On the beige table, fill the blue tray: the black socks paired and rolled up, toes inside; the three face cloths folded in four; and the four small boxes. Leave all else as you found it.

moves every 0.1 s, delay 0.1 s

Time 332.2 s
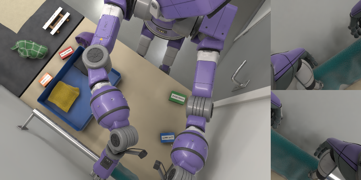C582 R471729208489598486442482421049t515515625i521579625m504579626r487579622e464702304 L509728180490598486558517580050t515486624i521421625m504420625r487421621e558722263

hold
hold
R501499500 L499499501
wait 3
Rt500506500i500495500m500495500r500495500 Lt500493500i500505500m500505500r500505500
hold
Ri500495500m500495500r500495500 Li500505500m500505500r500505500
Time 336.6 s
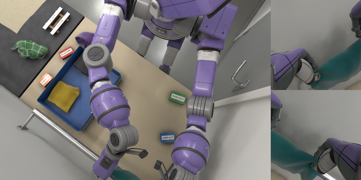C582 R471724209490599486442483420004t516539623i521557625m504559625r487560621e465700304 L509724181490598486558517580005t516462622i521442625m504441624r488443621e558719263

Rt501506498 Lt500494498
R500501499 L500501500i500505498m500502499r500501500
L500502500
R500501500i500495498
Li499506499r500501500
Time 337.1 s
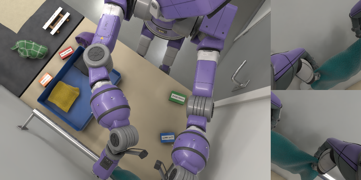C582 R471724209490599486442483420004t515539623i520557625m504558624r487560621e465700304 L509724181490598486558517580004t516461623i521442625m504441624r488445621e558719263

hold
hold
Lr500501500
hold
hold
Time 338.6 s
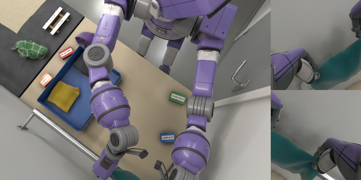C582 R472723209490599486442483420002t516540623i521557625m504558625r488557620e465699304 L509723181490598486558517580002t516460623i521443625m504443624r488450620e558718263

R501494501m500491496 L501494501i497519492m500508496
R502493502t504526488i501482493 L500493502t502473487m500509496
R502491503499500501500e498491503 L501491503499500500500
R501489505e496489504 L502488504499500501500
R501487506499500501500t503527487e496488505 L503486506499500501500
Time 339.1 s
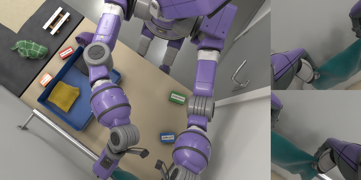C582 R472720210489598485442482420002t516540623i521557626m503557625r488557620e465697305 L509720182490598485558518580001t515460623i517443626m504444625r488450620e558717263

R502486506499500501500i498481492m501491496e497492504 L502486506499500501500
R502486505e499493504 L502486505499500501500
R502491504499500500500 L501490504499500501500
R501494502i494483492 L501495502
Rm501491496 L501498501
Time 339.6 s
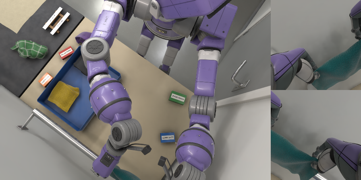C582 R473713212488598484442480421001t518540623i527555626m503556625r488557620e464692307 L510713185488598483558521579001t515460623i517443626m504444625r488451620e559716263

hold
Ri498481492 L500500500
hold
hold
Ri492484493
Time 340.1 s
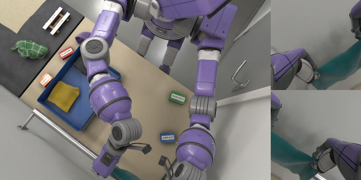C582 R473712213488598483442479421000t518540623i528554625m504556625r488557620e464692307 L511712185488598483558521579001t515460623i517443626m504444625r488451620e559715263

Ri491487494m501491496
Ri492486493
Ri496484492
Ri497483492
hold
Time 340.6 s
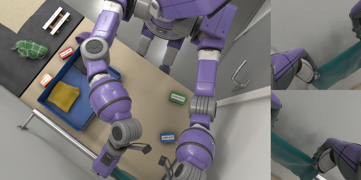C582 R473712213488598483442479421000t513542622i522555625m504557625r488557620e464692307 L511712185488598483558521579001t515460623i517443626m504444625r488451620e559715263

hold
hold
Rm501487494
Rt509526488
hold
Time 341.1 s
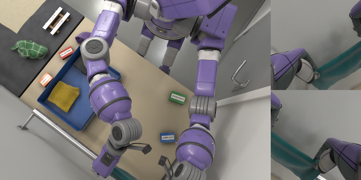C582 R473712213488598483442479421000t510542622i517555625m503560627r488557620e464692307 L511712185488598483558521579001t515460623i517443626m504444625r488451620e559715263

hold
hold
hold
hold
B496497501
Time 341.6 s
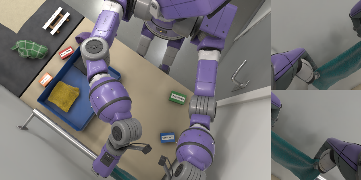C582 R473712213488598483442479421000t510542622i517555625m503559627r488557620e464692307 L511712185488598483558521579001t515460623i517443626m504444625r488451620e559715263

B488489504
B478481507
B471474509
B469473509
B471475509
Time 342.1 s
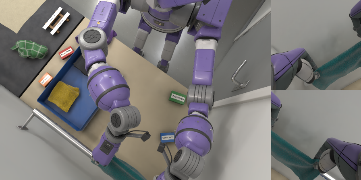C582 R472712224488598483444479420000t510542622i517555625m503559627r488557620e461692316 L510712197488598483556521580001t515460623i517443626m504444625r488451620e558715273

B479482507
B490490504
hold
R501502496
hold
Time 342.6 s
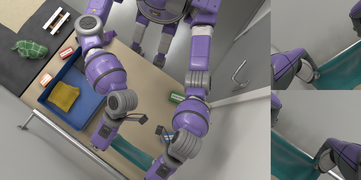C582 R471712232489598483445479419000t510542622i517555625m503559627r488557620e458692326 L510712207488598483554521581001t515460623i517443626m504444625r488451620e556716286

hold
hold
hold
hold
hold
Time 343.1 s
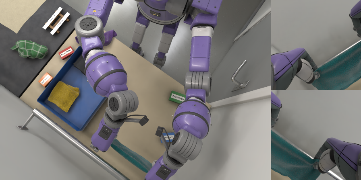C582 R472712232489598483445479419000t510542622i517555625m503559627r488557620e458692326 L510712206488598483554521581001t515460623i517443626m504444625r488451620e556715285

hold
hold
hold
hold
hold
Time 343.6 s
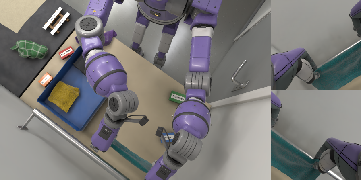C582 R472712232489598483445479419000t510542622i517555625m503559627r488557620e458692326 L510712206488598483554521581001t515460623i517443626m504444625r488451620e556715285

hold
hold
hold
hold
hold
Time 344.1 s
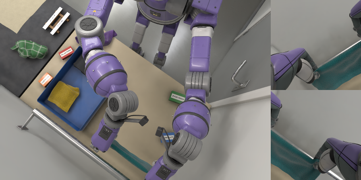C582 R472712232489598483445479419000t510542622i517555625m503559627r488557620e458692326 L510712206488598483554521581001t515460623i517443626m504444625r488451620e556715285

hold
hold
hold
hold
hold
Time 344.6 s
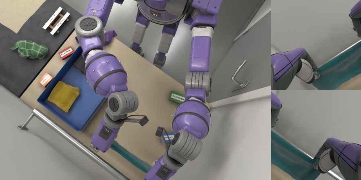C582 R472712232489598483445479419000t510542622i517555625m503559627r488557620e458692326 L510712206488598483554521581001t515460623i517443626m504444625r488451620e556715285

hold
hold
hold
hold
hold
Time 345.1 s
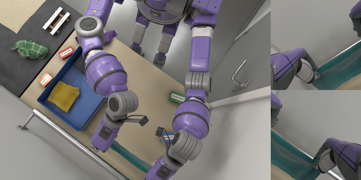C582 R472712232489598483445479419000t510542622i517555625m503559627r488557620e458692326 L510712206488598483554521581001t515460623i517443626m504444625r488451620e556715285

hold
hold
hold
hold
hold
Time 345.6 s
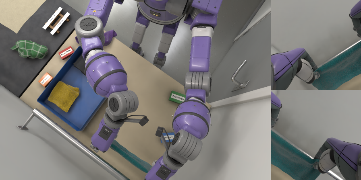C582 R472712232489598483445479419000t510542622i517555625m503559627r488557620e458692326 L510712206488598483554521581001t515460623i517443626m504444625r488451620e556715285

hold
hold
hold
hold
hold
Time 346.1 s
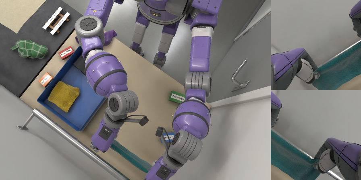C582 R472712232489598483445479419000t510542622i517555625m503559627r488557620e458692326 L510712206488598483554521581001t515460623i517443626m504444625r488451620e556715285

hold
hold
hold
R501510508 L501510508
R503521517 L503521516
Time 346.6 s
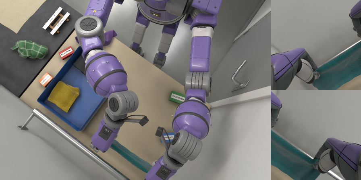C582 R472712232489598483445479419000t510542622i517555625m503559627r488557620e458692326 L510712206488598483554521581001t515460623i517443626m504444625r488451620e556715285

R504532524501501499500 L504532522501501499500
R505537529501502499500 L504537527
R505540532e471515508 L505540530502501499500
R505540532502501500500e476514508 L505541531502502499500
R505540532502501499500e480517506 L505540530
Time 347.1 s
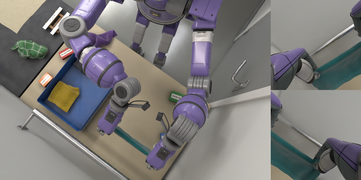C582 R474731247489598483444480420000t510542622i517555625m503559627r488557620e443699329 L512731220489598484556519581001t515460623i517443626m504444625r488451620e563738287

R505540531502501499500e483518505 L505540529
R505542530502501499500e485518505 L504542530502501500500
R505540529 L504540529502501499500
R506543529502501500500 L505543528502501499500
R505542527502501499500 L505543527
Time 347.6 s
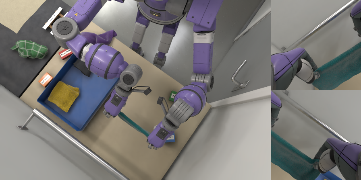C582 R477753264490598485442482420000t510542622i517555625m503559627r488557620e433709333 L515753236490598486558517580001t515460623i517443626m504444625r488451620e572760296

R505543526e493521503 L505544526502501499500
R504543526501500499500e495520503 L505544526
R505544526502500499500e496523503 L504544526502500499500
R505542524e498523503 L505542524
R503533519502500500500 L504533519
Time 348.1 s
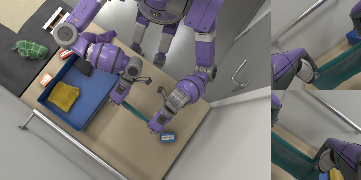C582 R480777278492599488441485420000t510542622i517555625m503559627r488557620e430721334 L517776250491599488558515580001t515460623i517443625m504444625r488451620e581776311

R502521512 L503521513501500499500
R501511506 L501511506
hold
hold
hold
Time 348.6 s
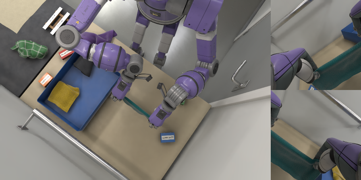C582 R481785283491599489442486420000t510542622i517555625m503559627r488557620e430727335 L519785255492599489558514580001t515460623i517443625m504444625r488451620e585780319

hold
hold
hold
R500499500 L500499500
hold
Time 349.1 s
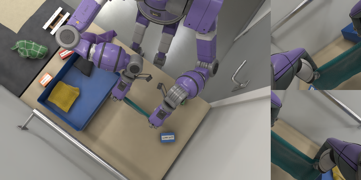C582 R481784282491599489441486420000t510542622i517555625m503559627r488557620e430727335 L519784255492599489559514580001t515460623i517443625m504444625r488451620e585780319

hold
hold
hold
hold
hold
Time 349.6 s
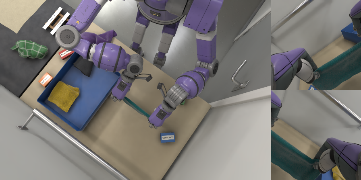C582 R481784283491599489441486420000t510542622i517555625m503559627r488557620e430727335 L518784255492599489559514580001t515460623i517443625m504444625r488451620e585780319

hold
hold
hold
hold
hold
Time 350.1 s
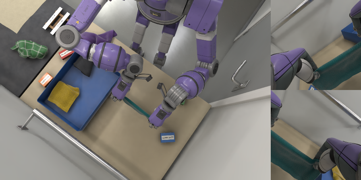C582 R481784283491599489441486420000t510542622i517555625m503559627r488557620e430727335 L518784255492599489559514580001t515460623i517443625m504444625r488451620e585780319

hold
hold
hold
hold
R498507497500500499500 L498506497
R496514495501500499500 L497514495501500499500
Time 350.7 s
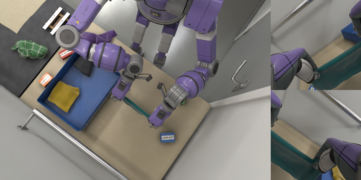C582 R481784283491599489441486420000t510542622i517555625m503559627r488557620e430727335 L519784255492599489559514580001t515460623i517443625m504444625r488451620e585780319

R494520493502500499500 L495520492502500499500
R493522490502500498500 L493523490502500498500
R490522487503500497500e498507502 L490522487503500498500
R488519485504500497500e498504502 L488519485504500497500
R487517482504500497500e499505502 L487518482504500497500
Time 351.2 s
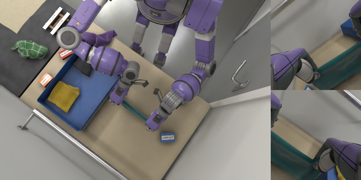C582 R477794278495600493441491420000t510542622i517555625m503559627r488557620e429731336 L515794250495600493559509580001t515460623i517443625m504444625r488451620e582781318

R487516481504500497500e500505501 L487516481504500497500
R487517482504500497500e501505500 L487516482503499497500
R486516482503500497500 L486516482503499498500
R486516482502499498500 L487516482502500498500
R486517482502499498500 L487517481502500498500
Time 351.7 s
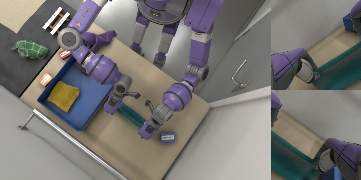C582 R470804268500600500441500420000t510542622i517555625m503559627r488557620e430734336 L508804241500600500559500581001t515460623i517443625m504444624r488451620e571778312

R487516482502500499500 L487516481502500499500
R487516482502501499500 L487516482502500499500
R487516482501500499500 L487516482501500499500
R486516481501500498500 L486516481501500499500
R486516482501500498500e512506494 L486516481501500498500
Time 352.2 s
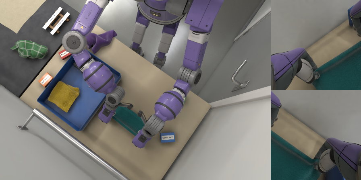C582 R463813259503600505441505419000t510542622i517555625m503559627r488557620e434739335 L501813231503600505559495581001t515460623i517444625m504444624r488451620e560772306

R486515482501500499500 L487516482501500498500
R490512486 L491512486501500499500
R494508492501500500500 L494508491
R497503496 L497504496
hold
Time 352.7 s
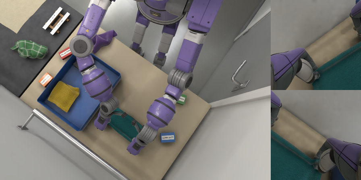C582 R457820251505600507441509420000t510541622i517554625m503559627r488557620e440742332 L495820223505600507559491580001t515460623i517444625m504444624r488451619e548762300

hold
hold
hold
hold
R498500497499500500500t508523489i502484493m502488494 L499500497t503476489i503518493m500507497r500499501
R496500495498500501500t507512496i503491497m501492496r500501501 L497500495499500501500t502487495i503511496m500503499r500495501
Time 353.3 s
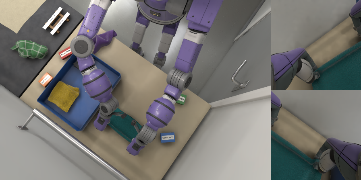C582 R457820250505600507441508420000t510541622i517554625m503559627r488557620e440742332 L495820223505600507559492580001t515460623i517444625m504444624r488451620e548762300

R496500495t506494501i503504500m501502498r500506502 L496499495t500505500i502496499m500494500r500491501
R497500496499500501500t505483502i503515501m501510499r500511501 L497499497499500501500t498515501i500487499m500487500r500481501
R498499497t505481502i502517500m501511498r500510501 L497498497t498517501i500485499m500486500
R498498498499500501500t502493501i501505500m500501499r500499500 L498498497498500501500t499507502i501496501m500497501r500496501
R499492498498500501500t500498500i500501500m500500499r500501500 L498492498497500501500t500504501i500498501m500499501r500498500
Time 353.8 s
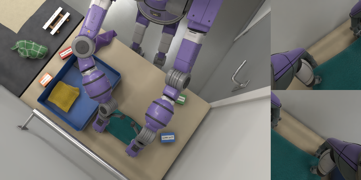C582 R455820248503600505441506419028t515526624i521568625m504568625r488567621e441743331 L493819220503600505559494580028t515474624i521431625m504431625r488432621e545759299

R500487500497500502500t500496500i500504500m500504500r500506500 L500487500498500502500t500505500i500495500m500495500r500494500
R500483501497500502500t500493500i500508500m500509500r500510500 L501484501498500502500t500507500r500491500
R500485501498500502500 L501486501498500502500m500494500
R500491500499500501500 L500491500t500502500i500498500
hold
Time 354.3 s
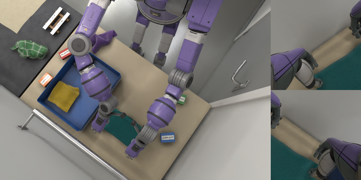C582 R455813248500600500441500419039t515520625i521574625m504574625r488574622e438740332 L493813220500600500559500581039t515480625i521426625m504426625r488426622e549762300

hold
L500500500499500500500
hold
hold
R502498500499496500500t500497500i500502500m500502500r500503500 L505496500499499501500
R504495501499492500500t500492500i500507500m500507500r500507500e492493502 L511493501498499502500
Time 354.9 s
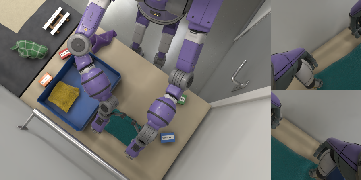C582 R455813248500600500441500419040t515520624i521574625m504574625r488574622e438739332 L493813220500600500559500581039t515480625i521426625m504426625r488425622e550763301

R505493503499488501500 L516490503496499503500
R506492503499485501500 L520488504495498504500
R507491502499484500500 L521486504495498504500
R507491502499484500500 L521487504495498503500
R508492502499484500500 L521488505495498503500
